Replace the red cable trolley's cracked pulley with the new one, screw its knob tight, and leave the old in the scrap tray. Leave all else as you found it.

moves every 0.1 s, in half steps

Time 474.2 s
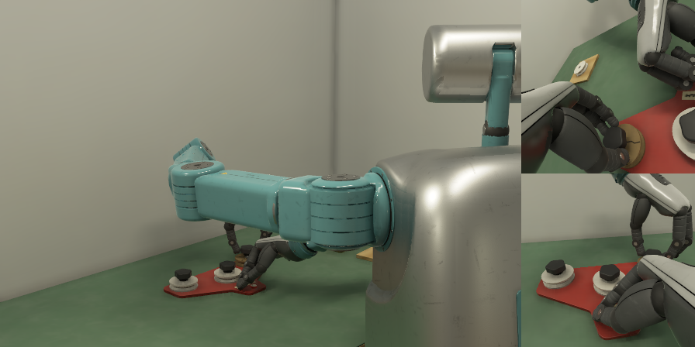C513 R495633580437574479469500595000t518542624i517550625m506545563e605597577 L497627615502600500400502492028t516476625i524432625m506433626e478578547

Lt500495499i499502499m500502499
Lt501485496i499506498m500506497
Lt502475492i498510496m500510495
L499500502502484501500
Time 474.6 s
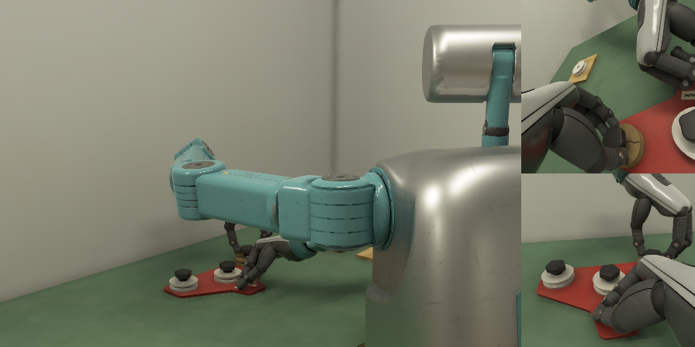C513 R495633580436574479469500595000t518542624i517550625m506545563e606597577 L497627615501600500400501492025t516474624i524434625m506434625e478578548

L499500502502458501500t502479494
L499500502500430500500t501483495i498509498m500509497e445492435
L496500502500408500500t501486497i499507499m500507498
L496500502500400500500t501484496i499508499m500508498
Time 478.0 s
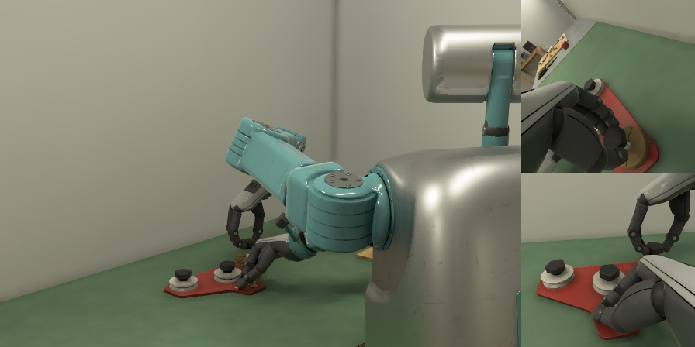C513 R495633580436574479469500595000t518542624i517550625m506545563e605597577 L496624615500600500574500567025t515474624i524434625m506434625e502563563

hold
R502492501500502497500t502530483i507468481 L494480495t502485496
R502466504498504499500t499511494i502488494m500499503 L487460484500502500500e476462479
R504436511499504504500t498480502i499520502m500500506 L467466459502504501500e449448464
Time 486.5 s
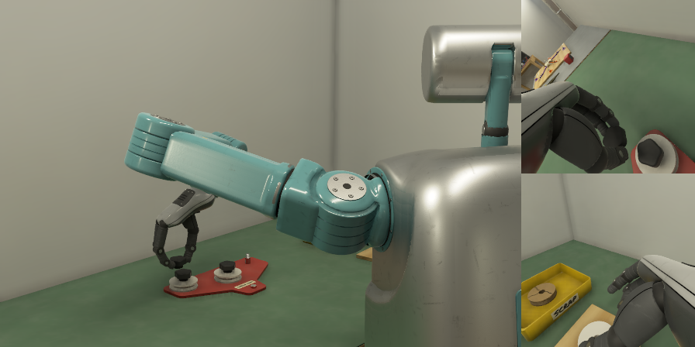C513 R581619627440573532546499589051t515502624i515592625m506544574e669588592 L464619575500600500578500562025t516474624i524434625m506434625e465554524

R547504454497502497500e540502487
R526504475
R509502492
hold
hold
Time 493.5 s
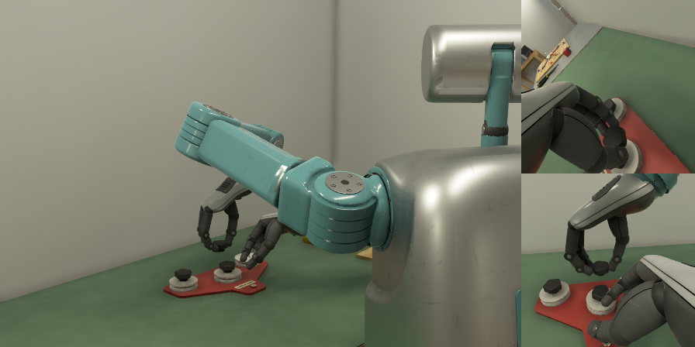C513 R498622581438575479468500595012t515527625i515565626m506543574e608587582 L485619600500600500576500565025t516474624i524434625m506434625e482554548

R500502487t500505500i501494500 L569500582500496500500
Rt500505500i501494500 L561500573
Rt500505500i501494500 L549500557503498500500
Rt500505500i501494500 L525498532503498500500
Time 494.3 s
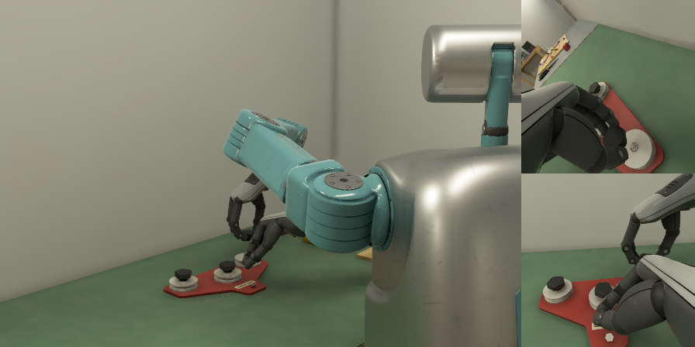C513 R498622581438575478467500595000t515539625i516552626m506543574e608587581 L497619615500600501574499567025t516474624i524434625m506434625e502559562

R491522498t501507498i501493498m500500499 L497516500e503500503
R484542494t501506499i501496499m500500497 L496532502499500502500
R484548494502500501500t500504499i500499500 L499532502
R491546495t500506498i500497499e494542482 L500524500
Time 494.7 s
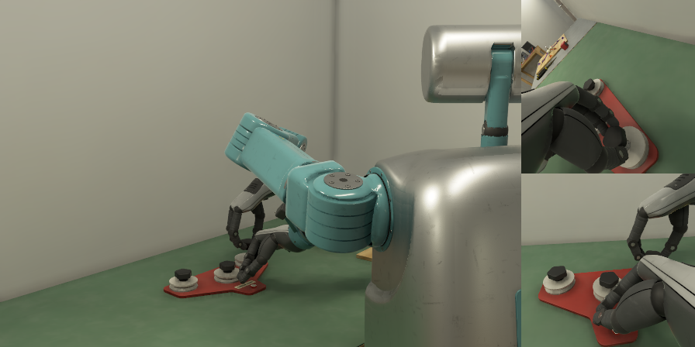C513 R495629580438575478467500594000t515539625i517550625m506543572e605591579 L497624615499600500574500567025t516474624i524434625m506434625e503561563

R497536497t500505498i500497499e499538486 L498518499
R500524500m500500499 L498516499500502500500
R500518503t500508498i501494498m500500498 L500512500500516500500
Rt500514495i503487495m500500497 L499506502500532500500
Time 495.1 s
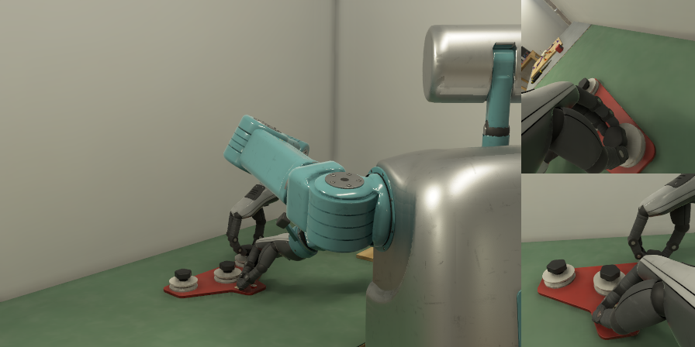C513 R495633580437575478467499594000t517540624i517551625m506543570e606596577 L497627615499600500579501561025t516474624i524434625m506434625e502563563

Rt500519492i504482492m500500497 L499500502500556500500
Rt498508496i501493497m500500497 L499500502500576500500
R499514502 L499500502500590497500e446460459
Rt499518492i503484492m500501498 L499500502500600497500
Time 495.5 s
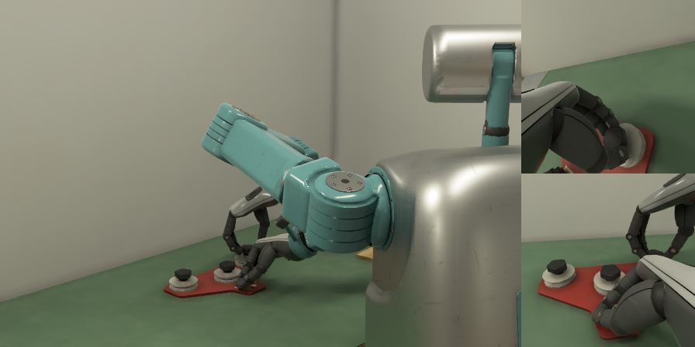C513 R495633580437575478467499594000t518541624i517551625m506543567e606596577 L497627615500600500600500507025t516474624i524434625m506434625e493556557

Rm500501498 L499500502500604500500
Rt499518493i502483492m500500497 L499500502500604500500
Rm500500497 L499502502500604497500
Ri502482492m500501498 L499500502500604497500
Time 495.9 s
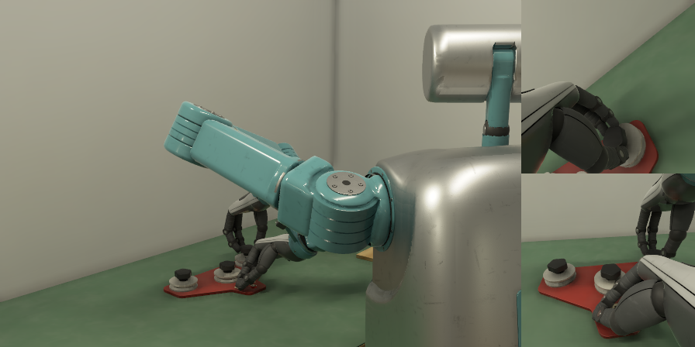C513 R495634579437575478467499594000t518542623i519551625m506544564e606596577 L497627615500600500576500435025t516474624i524434625m506434625e478553544

Rt499518493 L502500501501604498500
Rm500501499 L502500501500602500500
Ri503481492 L500500500500594500500
Rt500519493 L500500500498584499500
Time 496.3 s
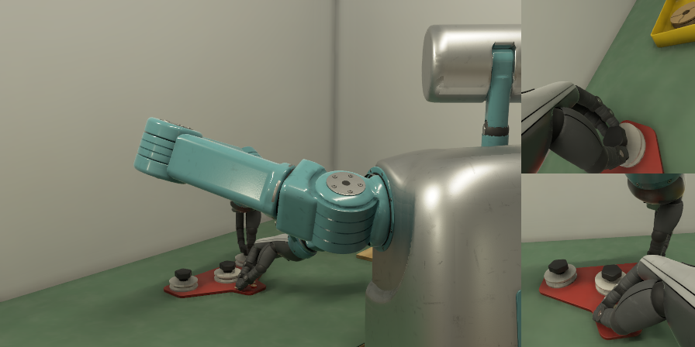C513 R494633579437575478467499594000t517542624i517550625m506545563e605596577 L497627615500600500521500402025t516474624i524434625m506434625e467557530

L500500500498578499500
L499500502501574498500
L499500502501572498500e491536495
L499500502500572500500e495554506
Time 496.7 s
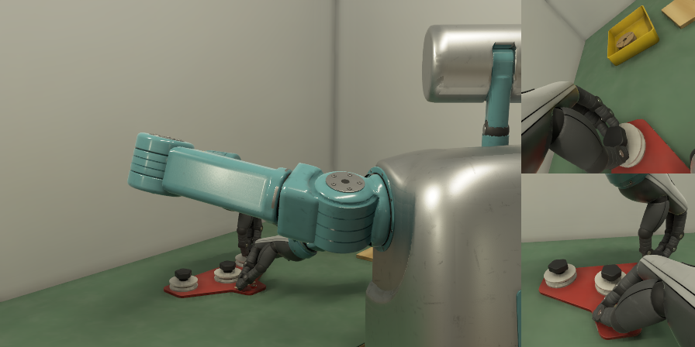C513 R495633579437575478467499594000t518542624i517551625m506545563e606596577 L497627615500600500467500406025t517474624i524434625m506434625e465562527

L499500502500578500500t500484496m499509497e503568521
L498500499500584500500
L498500499500592500500
L499500502500598500500
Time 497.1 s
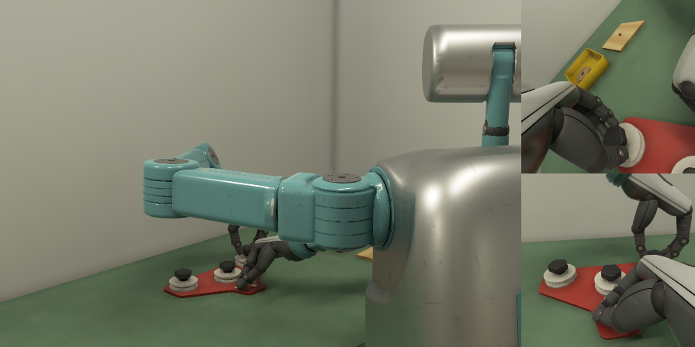C513 R495633579437575478467499594000t518542624i517551625m506545563e605596577 L497627615501600500414500449024t517473624i524433625m505434625e467573534

L500500500500588500500
L500500500502566501500
L500500500502538501500
L500500500499516502500
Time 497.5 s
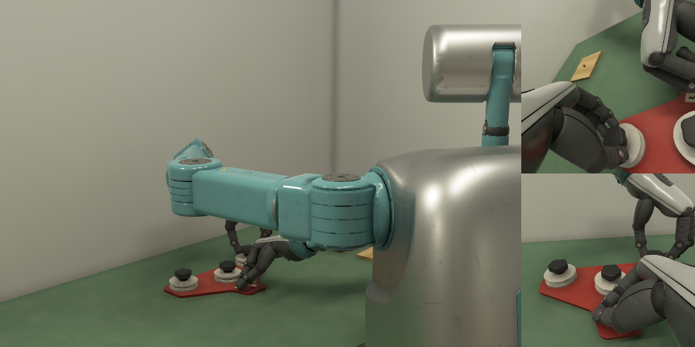C513 R495633579437575478467499594000t518542624i517551625m506545563e605596577 L497627615501600500401501488025t516474624i524434625m505435625e477576546

Lt499484496m501508497
hold
Lt499486496i499507498m501506497
L497500500t500494499i500503499m500503499
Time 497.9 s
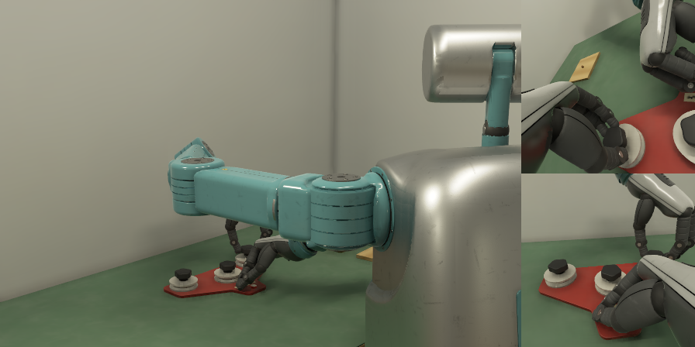C513 R495633579437575478467499594000t518542624i517551625m506545563e605596577 L497627615501600500401501489025t515474624i524434625m506434625e477576547

L497500500500498500500t501500500i500499500m499500500
Lt501501500i500498500m499499500
L497500500500498500500t501502500i500498500m500498500
L499500502500478500500t501502500i500498500m500498500
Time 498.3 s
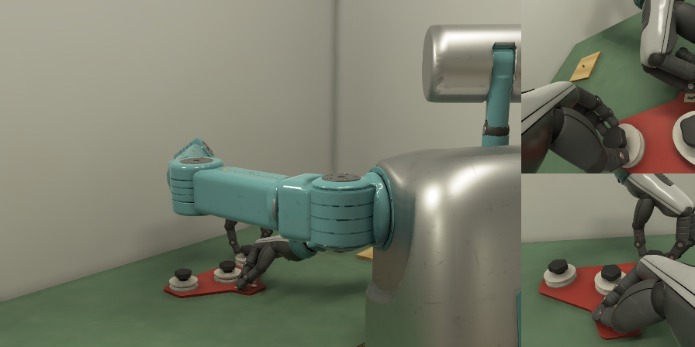C513 R495633579437575478467499594000t518542624i517551625m506545563e605596577 L497627615501600500401501488029t516476625i524432625m505432625e477576546

L499500502500448500500t501504500i500496500m500495500
L497502500499420502500t500506500i499492500m501492500e445486429
L497502500499400502500
L497500500501400498500e458464430
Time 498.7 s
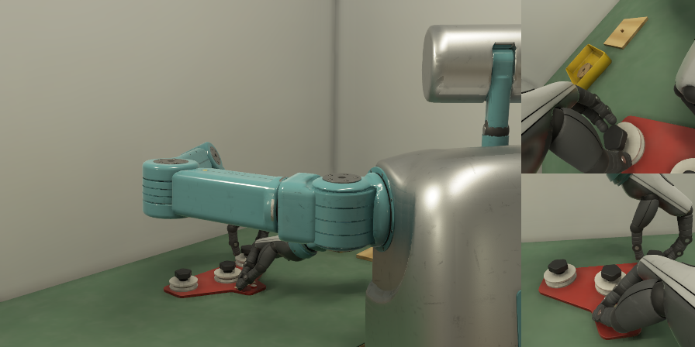C513 R495633579437575478467499594000t518542624i517551625m506545563e605596577 L497627615499600499421498439041t516481625i524425625m506425625e467573533

L500500500504412498500t499501500i500499500
L500502500501420498500
L500502500500424497500
L500500500501424498500e503470500
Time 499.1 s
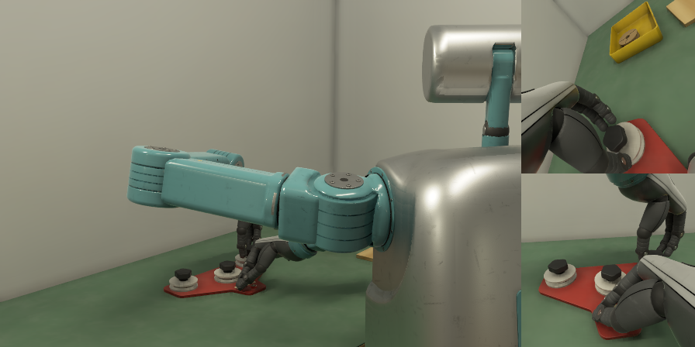C513 R495633579437575478467499594000t518542624i517551625m506545563e605596577 L497627615500600499471500404043t515483625i523424625m506424625e463567526

L500500503500424500500
L500500503500416500500
L497502503500406500500
L497500503501398498500e534488555
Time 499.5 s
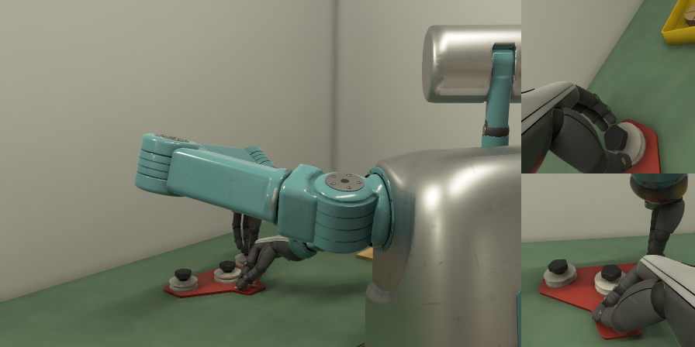C513 R495633579437575479467499594000t518542624i517551625m506545563e605596577 L497627615500600500540500409043t515482625i524424625m506424625e466563530

L499500502500392500500
L497500503499388502500
L499502502499386502500e569498580
L500504500499386502500
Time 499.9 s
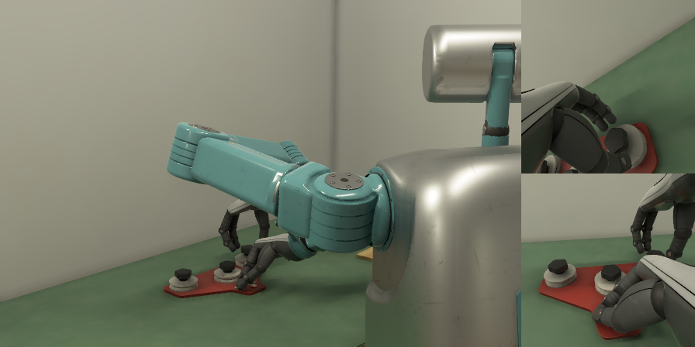C513 R495633579437575478467499594000t518542624i517551625m506545563e605596577 L496626615500600501594500467043t515482625i524424625m506424625e478562546

L500502500499386502500t500499500m500501500
L500504500498386499500t500494500i500505500m500505500e579516565
L500504500498386499500e584502556
L502502501498400499500t500495500m500505500e579504546
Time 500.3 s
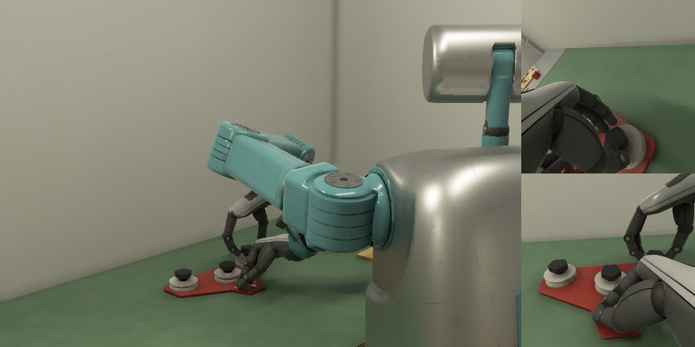C513 R495633579437575478467499594000t518542624i517551625m506545563e605596577 L496627615500600500588500548035t515478625i524428625m506428625e494564559

L502500501500422500500t500501500i500504500m500505500
L500502500499452502500t500501500i500504500m500505500
L499502502499480502500i500504500m500505500
L499502502i500504500m500505500
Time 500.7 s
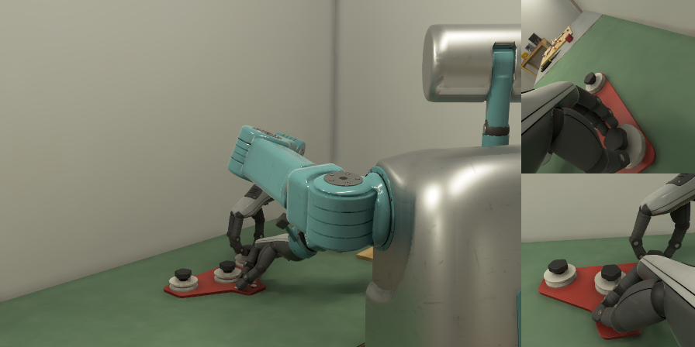C513 R495633579437575478467499594000t518542624i517551625m506545563e605596577 L497627615499600500569501572031t515478625i524432625m506433626e503567564

Li500504500m501500500
Lt500497500i500501500m500501500
Lt501491498i500503499m500504498
L499502502501506498500t502481496i499507498m500509497
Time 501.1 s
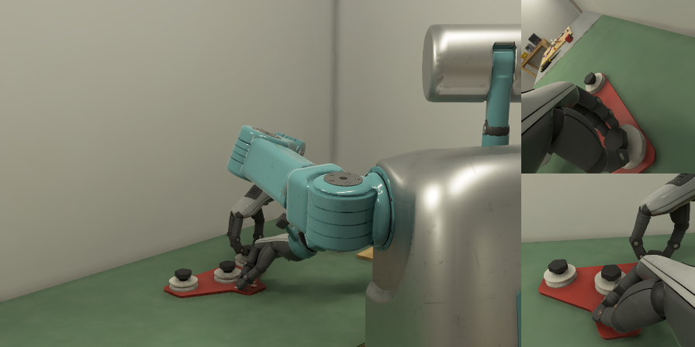C513 R495633579437575479467499594000t518542624i517551625m506545563e605596577 L497627615499600500570501571027t515476624i524433625m506434625e503567564

L499502502500532500500t502474492i498512496m500513495
L497500503500560500500
L497500503500586500500t502475492i498513496m499513495e445464466
L499500502500604500500
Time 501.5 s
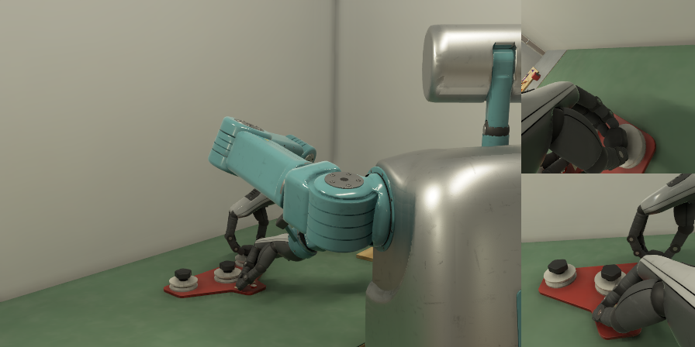C513 R495633579437575478467499594000t518542624i517551625m506545563e605596577 L497627615499600501596501529024t516474624i523434625m506435625e495562559

L499500502498612499500t502475492
L499502502498612499500m500513495e428474439
L499502502500612500500
L500500500500612500500e430492428
